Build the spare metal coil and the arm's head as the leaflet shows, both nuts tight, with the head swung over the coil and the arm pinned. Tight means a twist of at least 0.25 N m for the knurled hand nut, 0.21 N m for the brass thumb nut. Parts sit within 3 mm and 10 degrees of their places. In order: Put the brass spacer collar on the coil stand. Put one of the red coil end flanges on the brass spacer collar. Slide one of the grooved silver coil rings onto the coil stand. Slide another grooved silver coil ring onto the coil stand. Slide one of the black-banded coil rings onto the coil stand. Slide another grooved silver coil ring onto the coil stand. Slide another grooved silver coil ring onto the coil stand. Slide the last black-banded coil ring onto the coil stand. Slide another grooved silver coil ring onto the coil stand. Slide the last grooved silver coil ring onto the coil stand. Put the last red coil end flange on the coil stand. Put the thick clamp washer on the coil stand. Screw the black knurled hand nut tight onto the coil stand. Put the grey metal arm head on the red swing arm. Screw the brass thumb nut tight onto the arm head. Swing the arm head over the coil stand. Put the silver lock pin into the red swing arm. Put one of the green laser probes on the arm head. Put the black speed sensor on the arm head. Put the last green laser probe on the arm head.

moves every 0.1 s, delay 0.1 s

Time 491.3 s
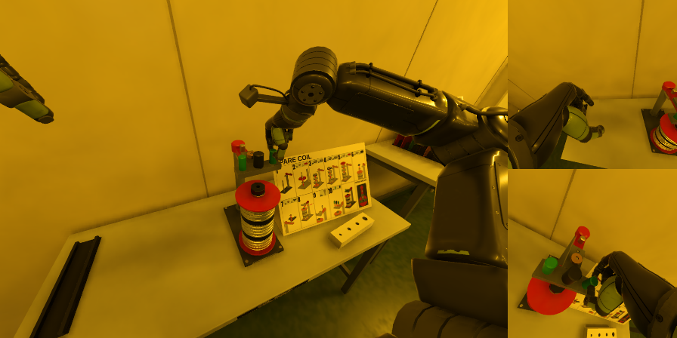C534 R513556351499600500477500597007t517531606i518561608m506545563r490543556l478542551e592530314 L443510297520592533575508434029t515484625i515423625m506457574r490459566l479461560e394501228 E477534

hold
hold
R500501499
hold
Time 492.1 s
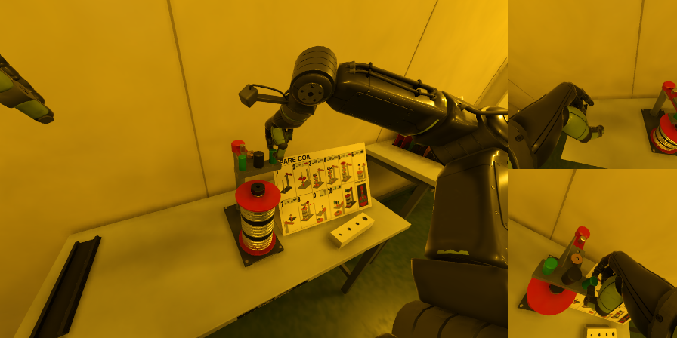C534 R513556351500600500477500597007t517531606i518561608m506545563r490543556l478542551e592530314 L443510297520592533575508434029t515484625i515423625m506457574r490459566l479461560e394501228 E477534

R499499501
R500498500
R500499500
R499500500
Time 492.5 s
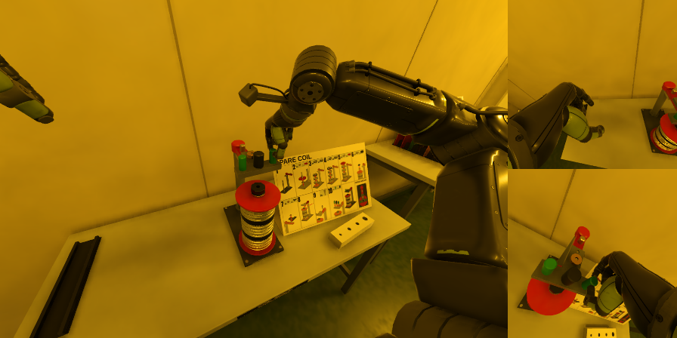C534 R514555351500600499477500597007t517531607i518561608m506545563r490543556l478542551e592530314 L443510297520592533575508434029t515484625i515423625m506457574r490459566l479461560e394501227 E477534

R499501499
R500502499
hold
R499501500
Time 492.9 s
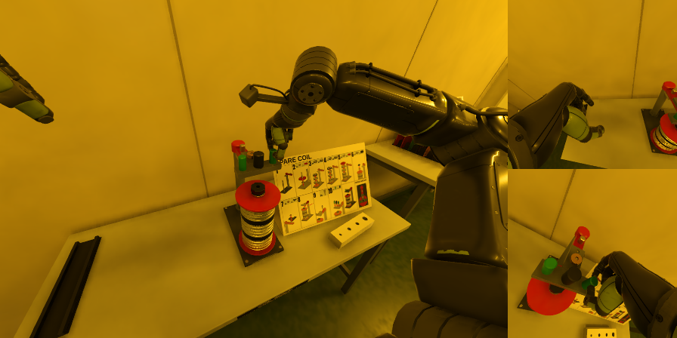C534 R514556351499600500477500597007t517531607i518561608m506545563r490543556l478542551e592530314 L443510297520592533575508434029t515484625i515423625m506457574r490459566l479461560e394501228 E477534

hold
hold
R500499500
hold
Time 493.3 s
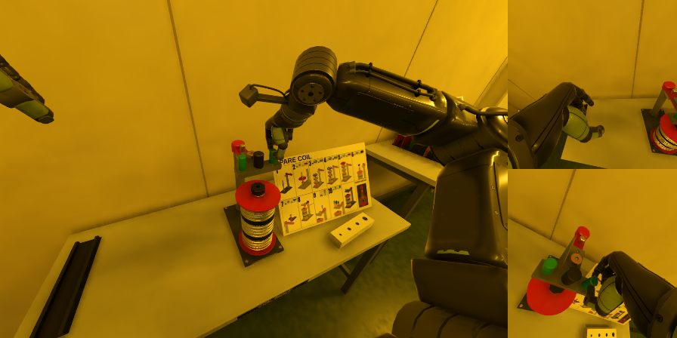C534 R514556351500600500477500597007t517531607i518561608m506545563r490543556l478542551e592530314 L443510297520592533575508434029t515484625i515423625m506457574r490459566l479461560e394501228 E477534

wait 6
Ri501492496
Rt500502499i501497499
R499501499t500499500i500501500
Rt500497500i500503500
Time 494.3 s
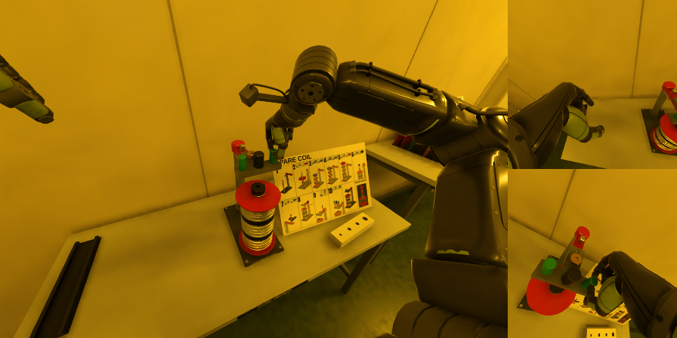C534 R514556351500600500477500597007t517531607i518561608m506545563r490543556l478542551e592530314 L443510297520592533575508434029t515484625i515423625m506457574r490459566l479461560e394501227 E477534

Rt500494502i499505500
Rt499487501i498515500m500499504r500498503l501498502
Rt498484502i498516501m500498507r500497504l500499503
R500499499t498490500m500499509r500498507l501498505
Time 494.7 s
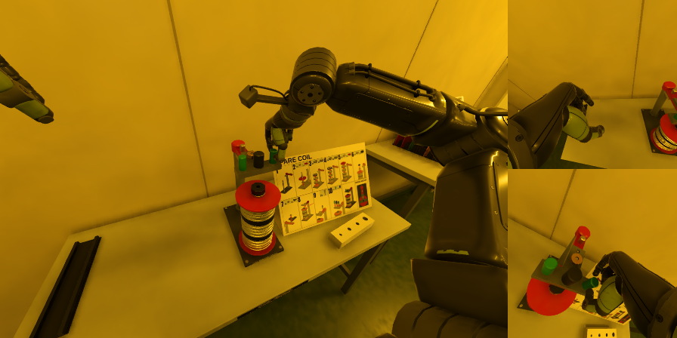C534 R514556351500600500477500597026t517518608i516575608m506543566r490541558l478541553e592530314 L443510297520592533575508434029t515484625i515423625m506457574r490459566l479461560e394501227 E477534

Rl500499503
Rm500501504r500500504l500500502
Rm500501503l500500502
Rm500500502r500500502
R500498499r500500502
